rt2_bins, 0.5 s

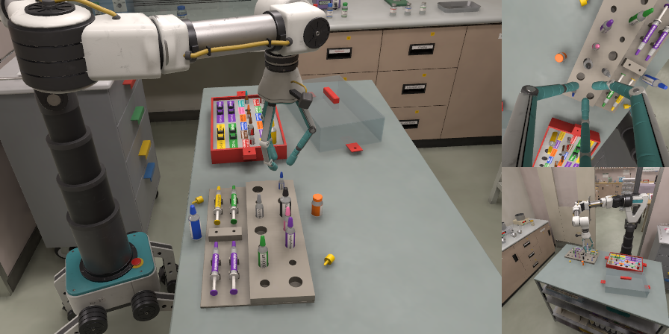R 438 -502 135, -1 1 -100, -93 37 2, 28, tips 0 -20 199, 17 10 200, -18 10 200. Base. Camera 151 -1183 629, 26 78 -57, 94 -34 -4

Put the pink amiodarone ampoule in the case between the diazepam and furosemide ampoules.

0 118 79 98 126 127 139 214 128 128 128 128 128 128 128 128 128 128 128 128
